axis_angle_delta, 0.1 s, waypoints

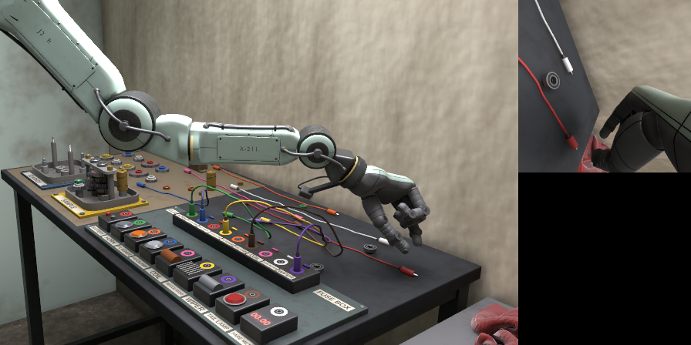R 366 -736 72, -24 -58 -78, 88 -47 8, 10, tips 20 36 148, 21 76 150, 8 53 89, -13 48 80. Base. Camera -654 -830 476, 89 36 -27, 38 -93 2

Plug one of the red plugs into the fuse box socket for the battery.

position: 0.0 0.1 -0.7; rotation: -0.23 -0.36 0.90 0.5; gripper: 1.0; thumb: 0.0 0.1 0.0; index: 0.0 0.0 0.0; middle: 0.0 0.0 0.0; ring: 0.0 0.0 0.0
base: 0.0 0.0 0.0
